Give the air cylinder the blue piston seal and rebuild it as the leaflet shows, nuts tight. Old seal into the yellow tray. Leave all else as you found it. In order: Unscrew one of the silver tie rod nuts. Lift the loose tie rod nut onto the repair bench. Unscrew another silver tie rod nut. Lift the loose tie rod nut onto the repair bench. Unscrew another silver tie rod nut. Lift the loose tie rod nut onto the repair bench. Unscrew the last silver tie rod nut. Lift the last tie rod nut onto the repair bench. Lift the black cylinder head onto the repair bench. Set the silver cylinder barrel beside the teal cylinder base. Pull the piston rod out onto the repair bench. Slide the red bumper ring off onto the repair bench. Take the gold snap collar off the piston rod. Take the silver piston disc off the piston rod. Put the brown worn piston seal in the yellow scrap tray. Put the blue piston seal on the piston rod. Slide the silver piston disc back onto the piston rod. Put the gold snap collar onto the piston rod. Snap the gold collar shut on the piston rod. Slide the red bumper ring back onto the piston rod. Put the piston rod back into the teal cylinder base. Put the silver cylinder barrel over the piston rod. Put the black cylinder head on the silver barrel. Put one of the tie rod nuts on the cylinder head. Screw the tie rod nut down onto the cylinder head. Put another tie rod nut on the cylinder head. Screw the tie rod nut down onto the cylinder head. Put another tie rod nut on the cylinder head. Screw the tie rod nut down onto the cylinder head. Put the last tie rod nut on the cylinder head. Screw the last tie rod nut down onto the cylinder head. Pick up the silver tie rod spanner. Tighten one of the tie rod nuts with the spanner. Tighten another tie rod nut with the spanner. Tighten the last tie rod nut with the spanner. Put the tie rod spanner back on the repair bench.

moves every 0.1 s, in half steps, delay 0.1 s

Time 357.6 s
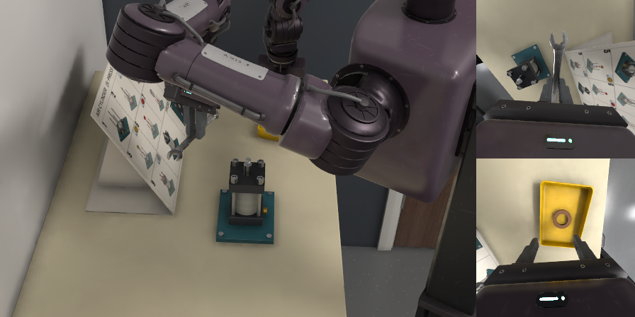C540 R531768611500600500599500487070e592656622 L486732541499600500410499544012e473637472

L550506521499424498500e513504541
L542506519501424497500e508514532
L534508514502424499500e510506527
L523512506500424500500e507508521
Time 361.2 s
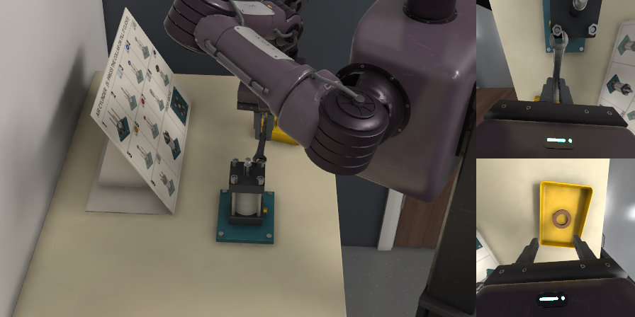C540 R531768611500600500599500487070e592656622 L519753564500600501401500514012e490647505

hold
hold
hold
hold
hold
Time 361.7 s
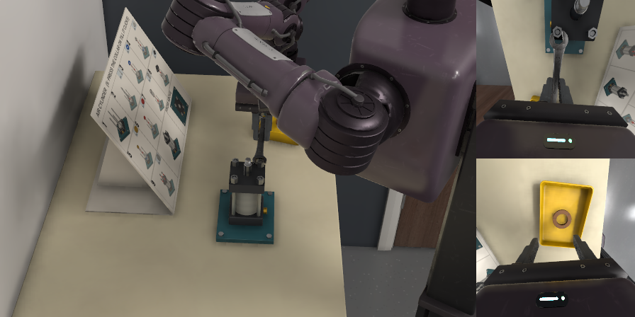C540 R531768611500600500599500487070e592656622 L518753563500600500401500510012e489647504

L499498498
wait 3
L501498488
L504498482501502502500
L512498485501516502500
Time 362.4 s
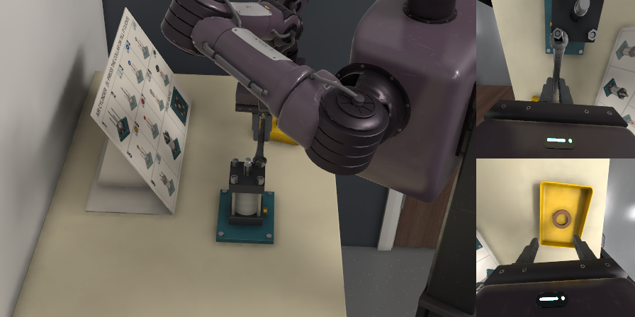C540 R531768611500600500599500487070e592656622 L519753562500600501401500510012e489647504

L522498491500530500500
L525498491498536501500
L527498490498538501500e515486512
L527498488499538498500e515484510
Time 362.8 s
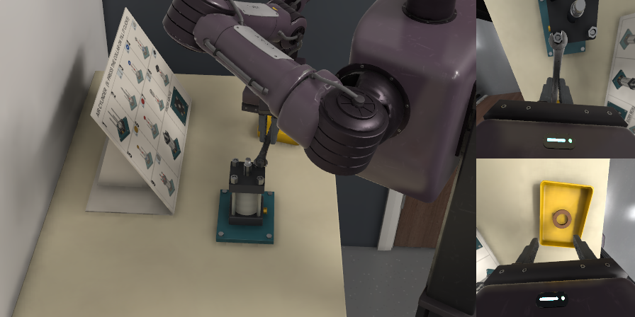C540 R531768611500600500599500487070e592656622 L523753561499600501405499530012e490646505

L527498486499538498500
L526498484500540500500
L525498482498540501500
L523500479498538501500
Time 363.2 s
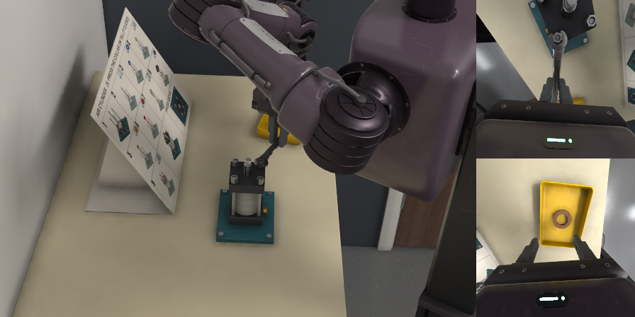C540 R531768611500600500599500487070e591656622 L528753559499600501417499555013e492643506

L523500479499540498500
L521500475499540498500
L521500475497540499500
L517500473498540501500e511484503
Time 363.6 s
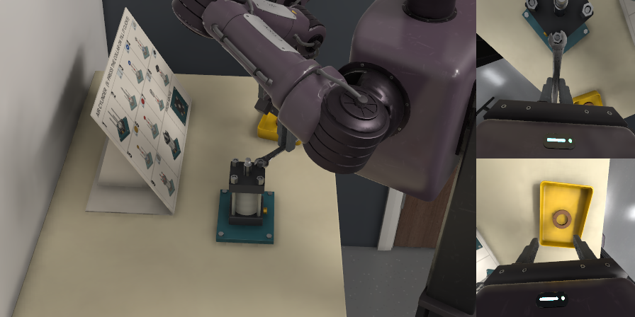C540 R531768611500600500599500487070e591656622 L532753555500600501435499576013e494641507

L516500471498540501500e510482502
L515500469497540499500e507486501
L514500467497542499500e507486501
L512500467497542499500
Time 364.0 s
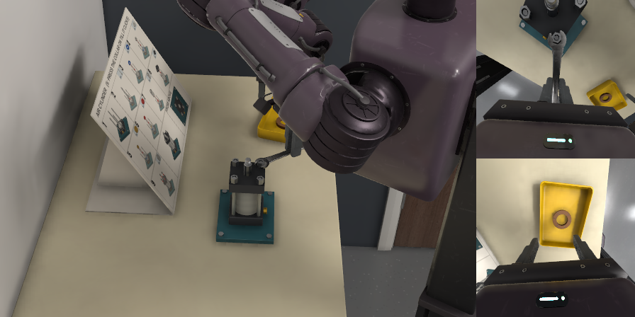C540 R531768611500600500599500487070e592656622 L535753551500600502457498590013e495637507

L511500465498542501500
L508500464498542501500
L507500462496542500500
L504500461496542500500
